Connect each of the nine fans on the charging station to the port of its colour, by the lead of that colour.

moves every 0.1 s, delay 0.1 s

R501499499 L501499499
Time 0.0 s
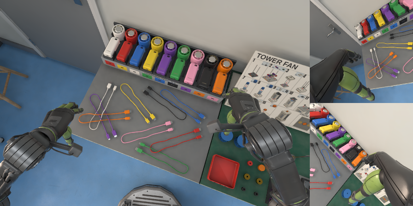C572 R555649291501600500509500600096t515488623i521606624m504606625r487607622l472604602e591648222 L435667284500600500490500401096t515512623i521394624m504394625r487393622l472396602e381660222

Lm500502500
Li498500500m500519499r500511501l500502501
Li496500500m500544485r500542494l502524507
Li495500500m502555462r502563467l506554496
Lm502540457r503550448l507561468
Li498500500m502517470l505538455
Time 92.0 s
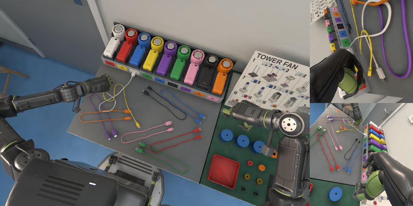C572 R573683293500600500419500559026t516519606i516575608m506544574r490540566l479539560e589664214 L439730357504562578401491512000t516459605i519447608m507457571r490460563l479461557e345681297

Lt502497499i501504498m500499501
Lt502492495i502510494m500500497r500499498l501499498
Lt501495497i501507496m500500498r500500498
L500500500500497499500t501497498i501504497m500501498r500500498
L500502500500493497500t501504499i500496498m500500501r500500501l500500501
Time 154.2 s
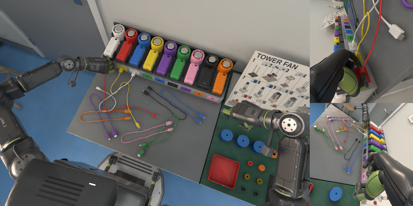C572 R573683293500600500419500559026t516519606i516575608m506544574r490540566l479539560e589664214 L443730377529572563407504538005t519467606i519440607m507455563r490457556l478458551e354675309

L499498499498501496500
L498497498497501493500
L498497498499501499500t499486493i502515491e499497500
L499497499503500508500t499491495i501511493l500499499
L501498499505500512500t499495497i501508495
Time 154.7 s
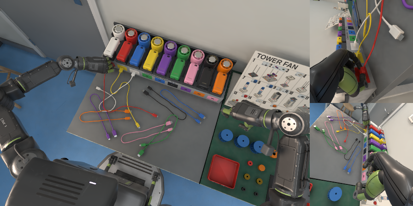C572 R573683293500600500419500559026t516519606i516575608m506544574r490540566l479539560e589664214 L443730377531572562408507539005t518467606i519440608m507455563r490457556l478458551e354674309

L502498499504500510500t500493496i502510494
L501499499500500502500t499491495i502511493
L500500500497500493500t499488494i502513493
L499500500496500488500t500487493i503514492l500501501
L498500501496500489500t500485492i503516490
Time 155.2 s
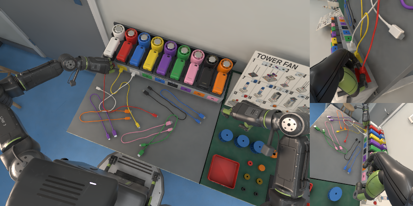C572 R573683293500600500419500559026t516519606i516575608m506544574r490540566l479539560e589664214 L443729377528573563408503539005t518468606i518440608m507455563r490457556l478458550e354675309

L499500502499500498500t501484491
L500499502503500506500i503517489
L501499501503500506500
L501499501
L501499502501500503500
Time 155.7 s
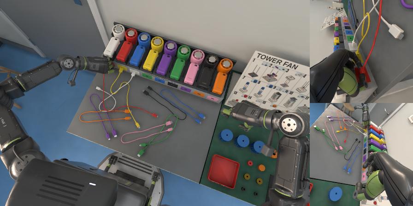C572 R573683293500600500419500559026t516519606i516575608m506544574r490540566l479539560e589664214 L443729377528572563408503539005t518467606i520440607m507455563r490457556l478458551e354675309

L501499502502500505500e504491505
L501500503501500501500
L501499504499500497500
L500500504499500497500
hold
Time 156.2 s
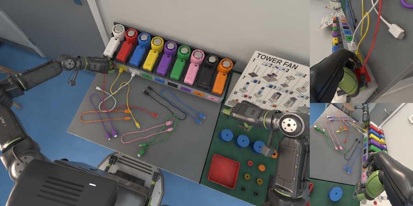C572 R573682293500600500419500559026t516519606i516575608m506544574r490540566l479539560e589664214 L443729377528573563408502539005t518468606i520440607m507455563r490457556l478458551e355674310

hold
hold
L501501503503498499500
L501501503506496498500t501481489i502519488
L501502504505497499500t501480488i503519487
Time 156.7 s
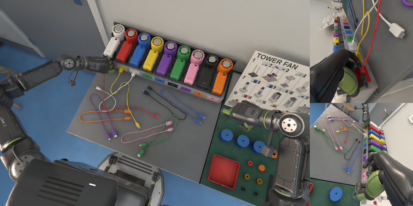C572 R573682293500600500419500559026t516519606i516575608m506544574r490540566l479539560e589664214 L443729377528570565407502537005t518468606i520440607m507455563r490457556l478458551e354674309

L501502506503499501500i503520487
L501501507501500502500
L501500508501500502500
L501500509500500499500
L500501508499499497500
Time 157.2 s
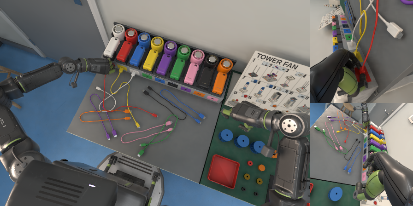C572 R573682292500600500419500559026t516519606i516575608m506544574r490540566l479539560e589664214 L444730378526568568407499537005t519468606i518440607m507455563r490457556l478458551e355673310

L499500506
L500500505
hold
hold
hold
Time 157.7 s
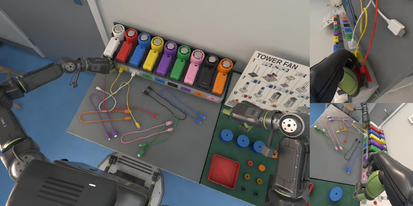C572 R573682293500600500419500559026t516519606i516575608m506544574r490540566l479539560e589664214 L444729378528567568407501536005t519468607i518440607m507455563r490457556l478458551e354675309

L499499502498500499500
L499499499
L499499497499499501500
L499499496500499504500
L499499496499500501500t502483490i504516490l501499499
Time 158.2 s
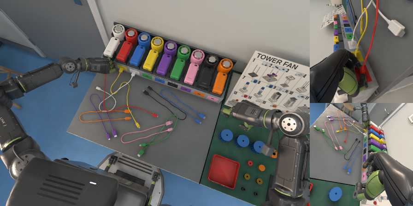C572 R573683293500600500419500559026t516519606i516575608m506544574r490540566l479539560e589664214 L444729378526568569407500536005t518468607i518440608m507455563r490457556l478459551e354673309

L499499496498501497500t502484490
L499499496498500497500t502482488i504518487
Lt502479487i504519486
L499499497500500499500l500500501
Lt502477486i504522485
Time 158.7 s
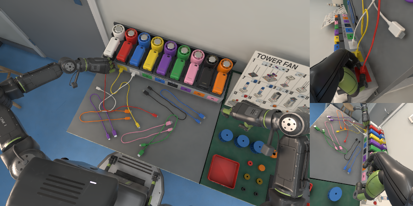C572 R573683293500600500419500559026t516519606i516575608m506544574r490540566l479539560e589664214 L444729378528568567407504536005t518467607i519440608m507455563r490457556l478458550e353675309

hold
hold
hold
hold
hold
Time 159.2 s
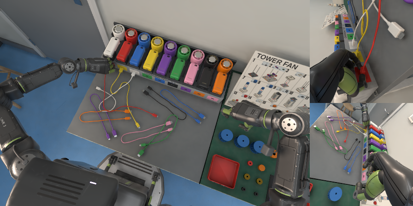C572 R573683293500600500419500559026t516519606i516575608m506544574r490540566l479539560e589664213 L444730378529568567407504536005t517467607i519441609m507455563r490457556l478458551e353675308

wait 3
L500499502
L501499506t504477485i504522484
L502499506t504479488i504520486
L501499505t503483491i503517490
L499499502t499494497i501506497
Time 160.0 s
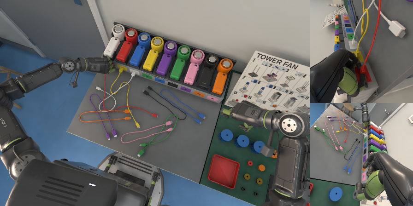C572 R573682293500600500419500559026t516519606i516575608m506544574r490540566l479539560e589664214 L444729378529568567407504536005t519468607i518440609m507455563r490457556l478458551e354675309

L498499499t499501500i501499500e498495499
L498499498t499503500i501497500
Lt499505500i501495500
Lt498508500i499491499m500501505r500502504l501502503
L499498497t499504500i498493499m500502507r500501504l501504504
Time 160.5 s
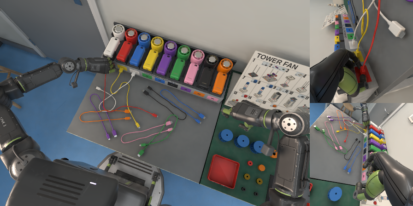C572 R573683293500600500419500559026t516519606i516575608m506544574r490540566l479539560e589664214 L444729378529568567407504536011t518472607i519436609m507455563r490457556l478458551e354674309

L497492491i499497499m500501508r500502507l500501504
L494486483500501500500t500499500i499501500m500500506l500501502
L495480476499503501500m500500504r500500503l500500502
L499477471498506502500t500499499i499500500m500500503r500500503l501501504
L511479469495514504500t501495498i501504498m500500501r500500502l501500503
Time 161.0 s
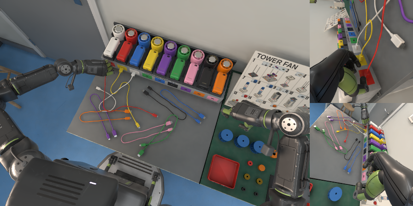C572 R573683293500600500419500559026t516519606i516575608m506544574r490540566l479539560e589664214 L442723370530569566408503539015t517475607i517432608m507457573r490459563l478461556e348670304

L523484469491522506500t500497500i500502500m500500501r500501502l500500502
L530488471490526507500t501495498i501506498m500500499r499500500e525496524
L532490473491526508500t500500501i500500501m500500501r500500501l500500501e532495528
L532492473492526509500t501496498i501505498m500500499r500500499l501500499e536497528
L532494472493526509500t500502501i500498501m500500501r500500501l501500500e541496528
